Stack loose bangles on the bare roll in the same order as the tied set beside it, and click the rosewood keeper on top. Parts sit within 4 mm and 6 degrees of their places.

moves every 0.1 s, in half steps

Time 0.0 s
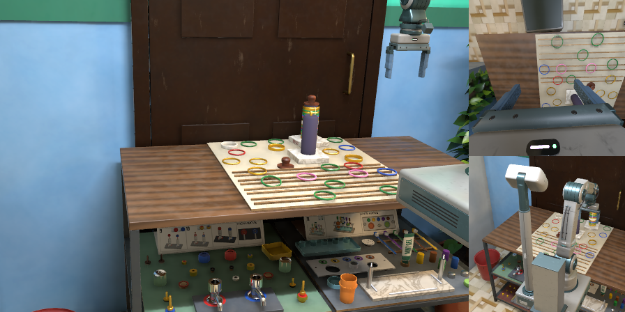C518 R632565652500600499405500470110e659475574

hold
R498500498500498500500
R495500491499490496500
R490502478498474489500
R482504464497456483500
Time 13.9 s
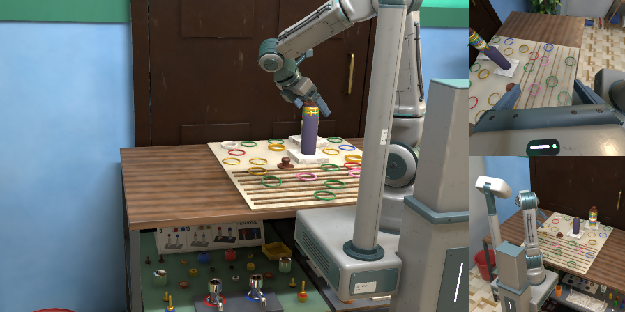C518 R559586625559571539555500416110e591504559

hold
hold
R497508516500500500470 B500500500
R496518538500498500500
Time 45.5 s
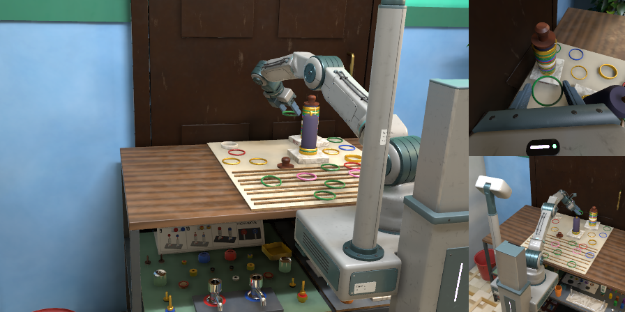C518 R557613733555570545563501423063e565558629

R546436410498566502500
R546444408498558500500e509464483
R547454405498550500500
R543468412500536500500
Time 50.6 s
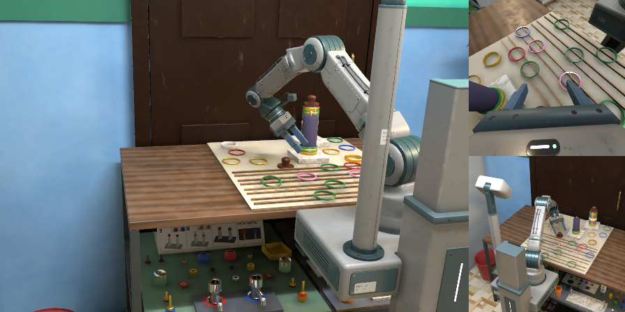C518 R561630666565571473462500408079e562542617

R524502382500560500500
R526504385500558502500
R524506386500556502500
R523510388498552502500
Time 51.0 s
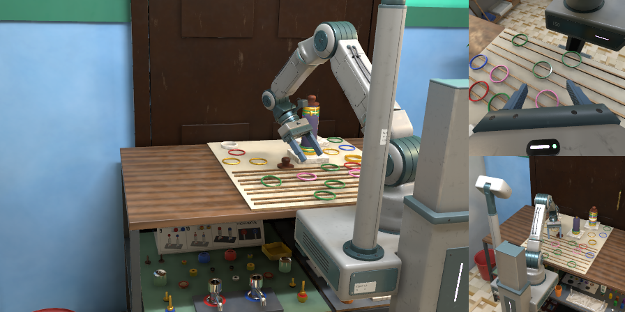C518 R566630642549571450428500430079e569532611

R523512388498550500500
R523514388500546500500
R520518394500540502500
R516520407500532502500
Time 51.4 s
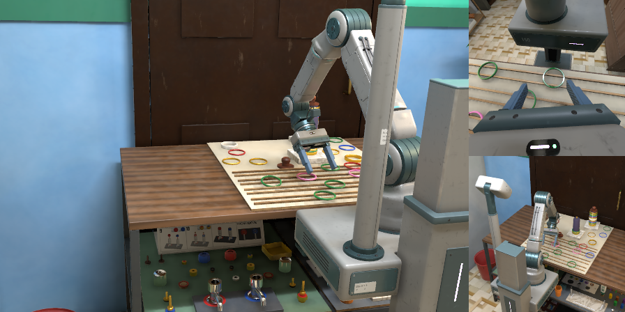C518 R570633619531571437410500456079e575524604

R509522426500522500500
R504516454500514500500
R502512478
R501510494
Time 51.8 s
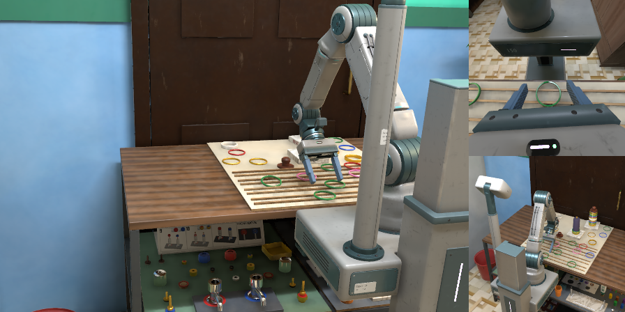C518 R571636608523571433406500467079e577522602

R500510498
R500508500
hold
hold
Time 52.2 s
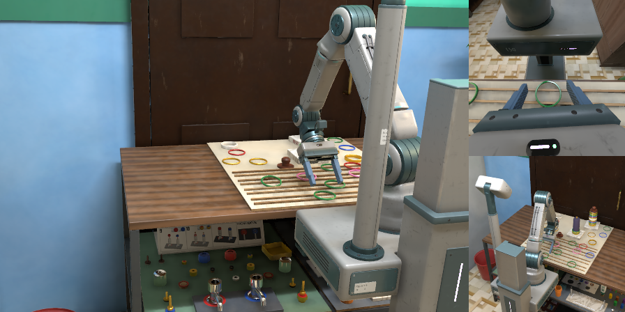C518 R571638608523571433406500467079e577522603

hold
R500514500
R500528500
R500538500
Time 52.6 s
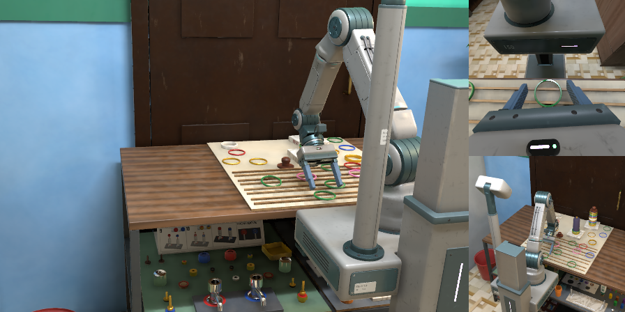C518 R571642608523571433406500467079e576524604

R500538502
R500532500
R500524500
hold
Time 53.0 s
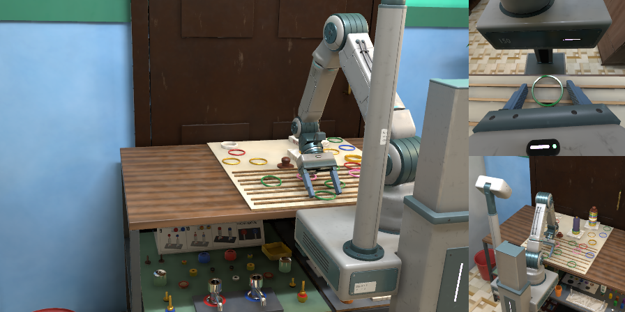C518 R571647608523571433406500467079e574528609

hold
hold
R500504500500500498480
hold
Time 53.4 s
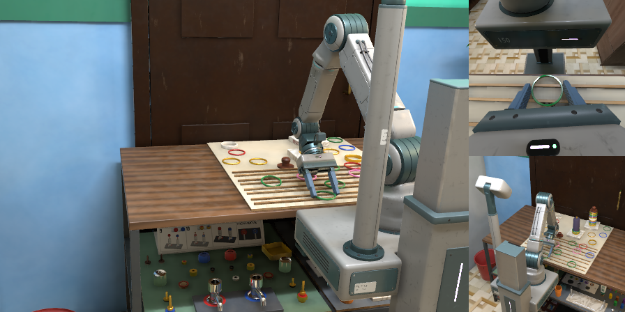C518 R571647608523570433406499467065e574528609

hold
hold
R502494500502500498492
R502476502
R501452516500504500500
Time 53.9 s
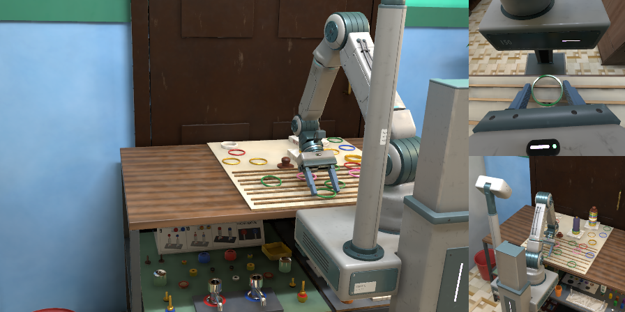C518 R571644609523571433406500467065e574527608

R499430540500514500500
R499424565500528500500
R498426581500540500500
R500434593498554502500
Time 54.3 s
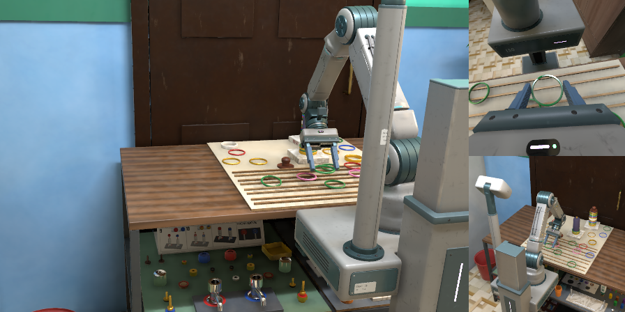C518 R571629623508571430401500489065e581523605

R499438599498564502500
R499444603500572500500
R496446605500576500500
R496450607500580502500
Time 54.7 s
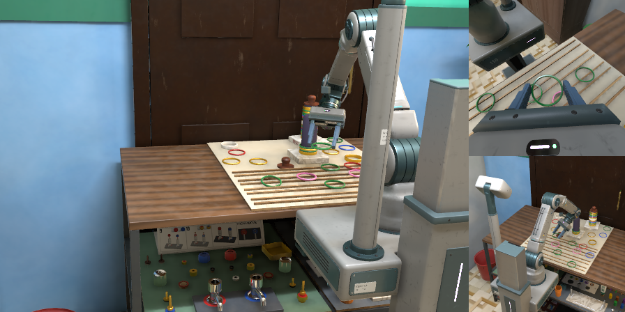C518 R570618644473571435408501539065e588525610

R498454609500580502500
R497456611500582500500
R497456613502582500500
R498458617502580502500
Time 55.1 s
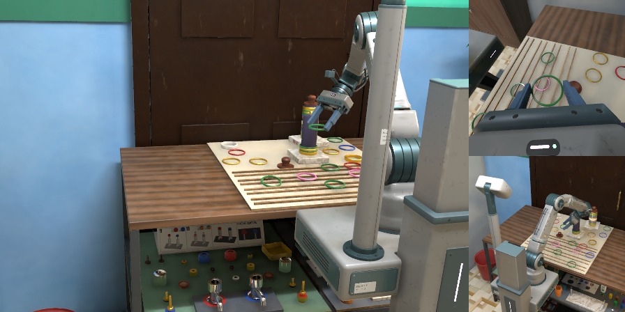C518 R569609668442571461444500583065e594526613

R498462619502576502500
R497468623500568500500
R497472623500558500500
R499480615502542500500
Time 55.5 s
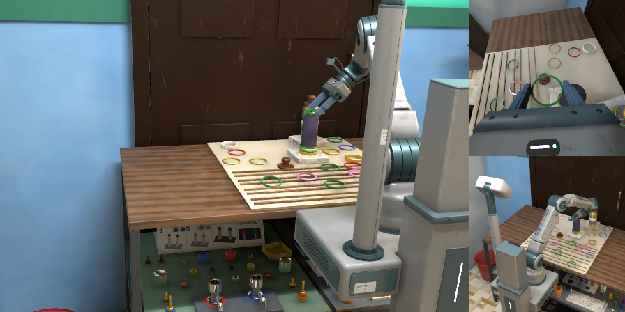C518 R569602693430571490486501599065e597529616

R499492599502524500500
R498500571
R497506542
R497510518
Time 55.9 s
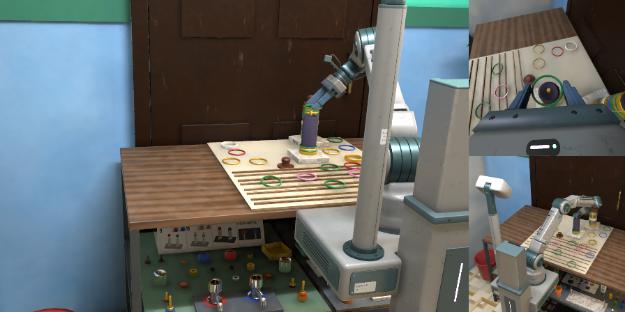C518 R569602706430571494492500600065e598537624

R497516506
R496520499
R496518499
R496512497
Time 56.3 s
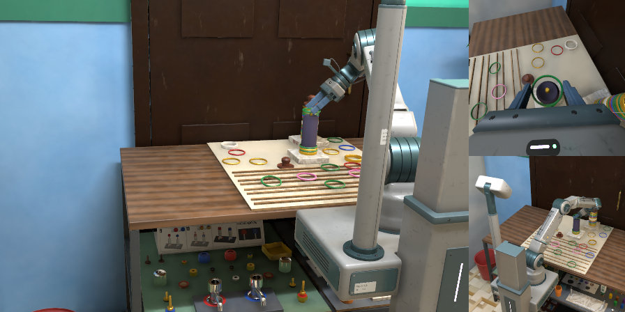C518 R568605706430571495492500600065e597538625

R498508500
R500506500
hold
hold
hold
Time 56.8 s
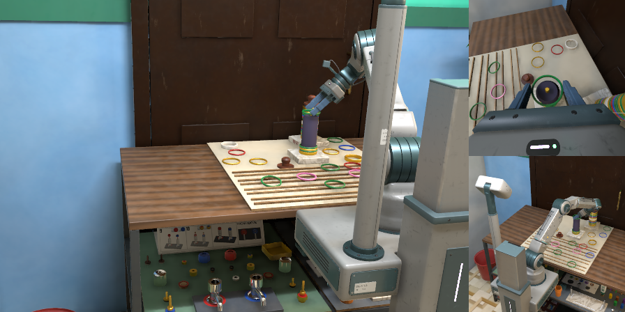C518 R568607706430571495492500600065e597539625

R500506500
R500514500
R500532500
R502546500
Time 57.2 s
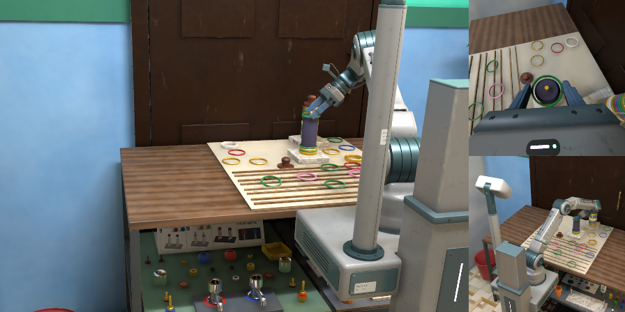C518 R568611706430571495492500600065e597540626

R500562500
R500572502
R500580500
R502578500e494532521
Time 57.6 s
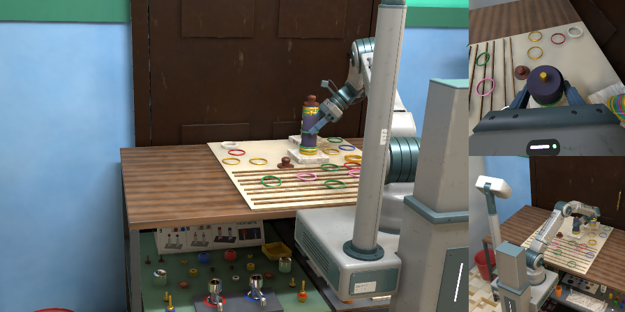C518 R568626706430571494492500600065e597545630

R500566500
R500554500
R500536500
R500524500
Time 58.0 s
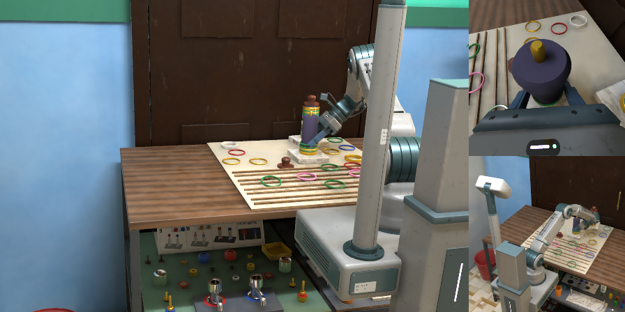C518 R568636706430571495492500600065e597550633

hold
hold
R500504500498500500515
hold
hold
